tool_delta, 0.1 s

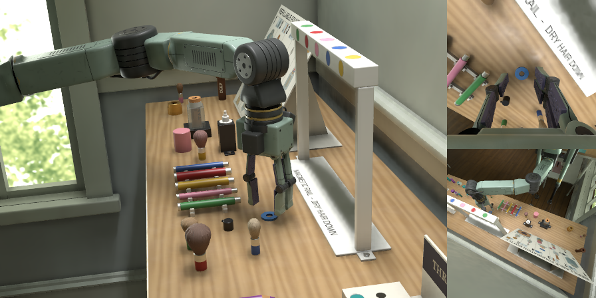R 45 479 992, 0 100 0, 80 0 -60, 50. Camera 517, -2 36 93, 100 7 0

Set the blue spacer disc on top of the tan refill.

R501500511500500500490
